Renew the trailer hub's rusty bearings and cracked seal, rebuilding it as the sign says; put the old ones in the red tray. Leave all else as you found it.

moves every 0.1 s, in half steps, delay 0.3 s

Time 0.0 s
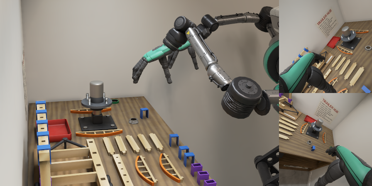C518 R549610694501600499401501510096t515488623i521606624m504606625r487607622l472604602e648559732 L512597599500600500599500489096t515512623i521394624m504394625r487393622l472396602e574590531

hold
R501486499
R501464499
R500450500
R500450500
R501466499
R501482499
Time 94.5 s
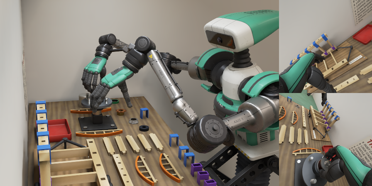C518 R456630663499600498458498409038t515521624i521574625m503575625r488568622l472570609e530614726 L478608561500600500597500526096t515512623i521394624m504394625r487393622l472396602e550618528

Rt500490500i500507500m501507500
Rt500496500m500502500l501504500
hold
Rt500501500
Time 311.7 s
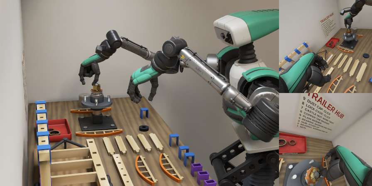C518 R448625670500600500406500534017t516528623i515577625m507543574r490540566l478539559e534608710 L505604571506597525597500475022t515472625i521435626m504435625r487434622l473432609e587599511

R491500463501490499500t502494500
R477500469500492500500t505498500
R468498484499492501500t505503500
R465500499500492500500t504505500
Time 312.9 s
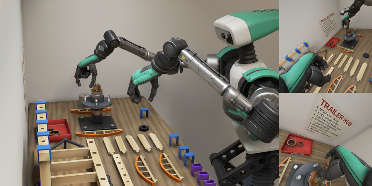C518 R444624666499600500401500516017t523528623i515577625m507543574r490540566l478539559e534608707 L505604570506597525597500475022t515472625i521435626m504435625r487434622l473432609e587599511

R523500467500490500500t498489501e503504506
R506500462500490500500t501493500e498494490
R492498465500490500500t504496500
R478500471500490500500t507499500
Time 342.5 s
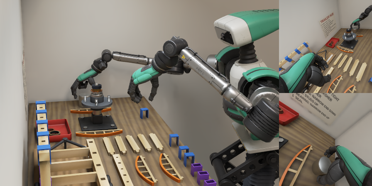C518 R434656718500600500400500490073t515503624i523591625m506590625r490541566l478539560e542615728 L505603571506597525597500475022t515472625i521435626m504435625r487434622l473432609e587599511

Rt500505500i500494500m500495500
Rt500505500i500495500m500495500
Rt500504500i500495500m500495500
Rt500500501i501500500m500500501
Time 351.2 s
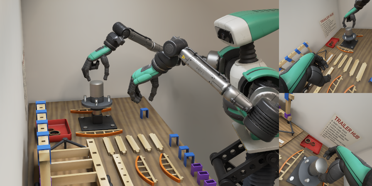C518 R455616663500600499403500478049t515514625i524578626m506578625r490540566l478539559e538601721 L505604571506597525597500475022t515472625i521435626m504435625r487434622l473432609e587599511

Rt500500499i500499500m500499500
Rt500506499i500497499m500497499r500500499l501501499
Rt500501500i500499500m500499500r501500500l501500500
R500500500t500505499i500497499m500497499r500500499l500500499
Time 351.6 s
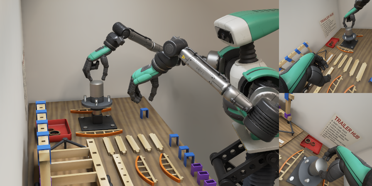C518 R455617663500600499403500478037t515520624i524572626m506572625r490540566l478539559e538601721 L505604571506597525597500475022t515472625i521435626m504435625r487434622l473432609e587599511

R500510500t500499500i500501500m500501500r500500501l500500501
R500520500
R501528501t500498501m500501501
R501532501501500499500
R500534500t500502500i500499500m500500501r500500499
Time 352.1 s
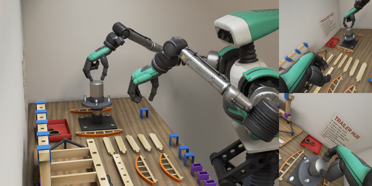C518 R455617663500600499403500478031t515524624i524569625m506570625r490540566l479539559e538601721 L505604571506597525597500475022t515472625i521435626m504435625r487434622l473432609e587599511

R497534500t501507499i499497500m500497500r500500497l500500498
Rt501512498i499494499m500494499l501500497
Rr500500497
Rr500500497l501501497
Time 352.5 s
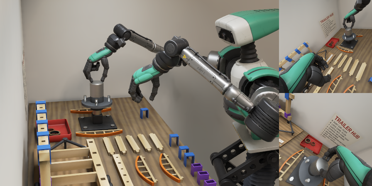C518 R455618663498600499403498478032t515524624i524571625m506571624r490540567l479539560e539602721 L506603571506597525597500475022t515472625i521435626m504435625r487434622l473432609e587599511

R496522502t501509498i499496499m501496499l500500499
R497500500t501497501i500506501m501505501r500500501l500500501
R506474500t500481501i500518501m501518501
R521448498t500474500i500523500m500523501r500500502l500500503
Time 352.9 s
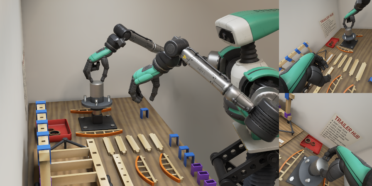C518 R455618663498600499403498478031t515525624i524571625m505571624r490540563l479539557e538602721 L506603571506597525597500475022t515472625i521435626m504435625r487434622l473432609e587599511

R545434493t500478500r500500502e509468511
R565446490i500508499r500500502
R576462490
R578474488
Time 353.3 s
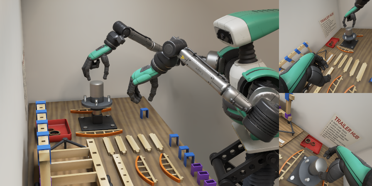C518 R456614663500600500402500478061t515510625i524586626m506587625r490540564l479539558e538600721 L505604571507597525597500475022t515472625i521435626m504435625r487434622l473432609e587599511

R579474487
R579472487
R575474488
R562478490
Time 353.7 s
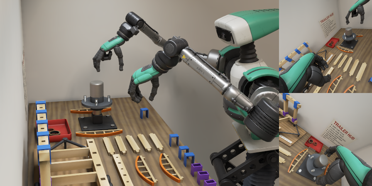C518 R470605660499600500402499478080t515499625i524594625m506594625r490540566l479539559e541597725 L505603571506597525597500475022t515472625i521435626m504435625r487434622l473432609e587599511

R542486493
R520494497
R506500500
R500500500
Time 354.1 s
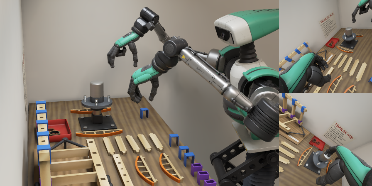C518 R485600658499600500402499478080t515499625i524594625m506594625r490540566l479539559e543596729 L505603571506597525597500475022t515472625i521435626m504435625r487434622l473432609e587599511

hold
Lt500502500i500498500m500498500r500498500l500499500
Lt500508500i500493500m500493500r500493500l500493500
Lt500513500i500487500m500487500r500487500l500488500
Lt500516500i500484500m500484500r500485500l500484500
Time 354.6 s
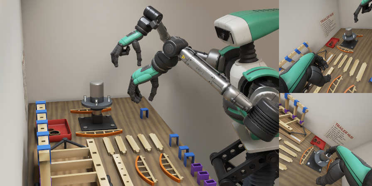C518 R487599658500600500402500478080t515499625i524594625m506594625r490540566l479539559e543596729 L505604571506597525597500475022t515472625i521435626m504435625r487434622l473432609e587599511

Lt500517500i500483500m500483500r500483500l500487500
Ll500492500
hold
Ll500497499
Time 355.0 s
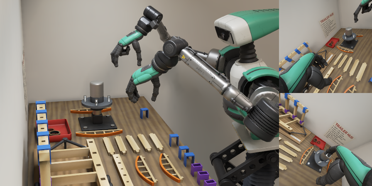C518 R487599658500600500403500478080t515499625i524594625m506594625r490540566l479539559e543596729 L505604571506597525597500475046t515483625i521422626m504422626r487422622l473420609e587599511

Ll500497499
hold
hold
hold
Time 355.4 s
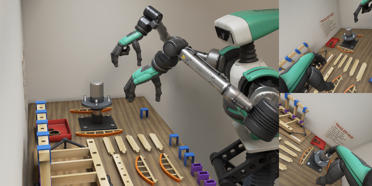C518 R487599658500600500403500478080t515499625i524594625m506594625r490540566l479539559e543596729 L505604571506597525597500475069t515495625i521411626m504411625r487411622l473411609e587599511

hold
L501500501
hold
hold
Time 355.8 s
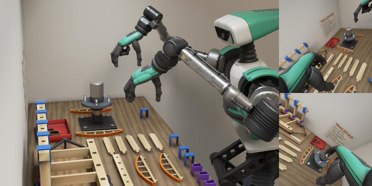C518 R487599658500600500403500478080t515499625i524594625m506594625r490540566l479539559e543596729 L505604571506597525597500475070t515496625i521411626m504411625r487410622l473409608e587599511

hold
hold
hold
hold
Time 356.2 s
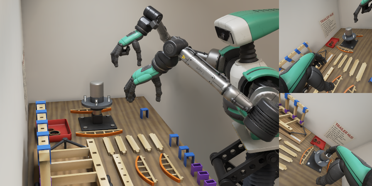C518 R487599658500600500403500478080t515499625i524594625m506594625r490540566l479539559e543596729 L505604571506597525597500475070t515496625i521411626m504411625r487410622l473408608e587599511

hold
hold
hold
hold
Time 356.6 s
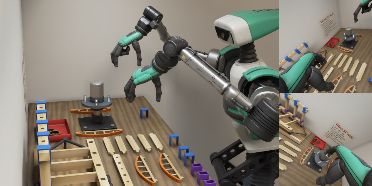C518 R487599658500600500403500478080t515499625i524594625m506594625r490540566l479539559e543596729 L505604571506597525597500475070t515496625i521411626m504411625r487410622l473408608e587599511

done
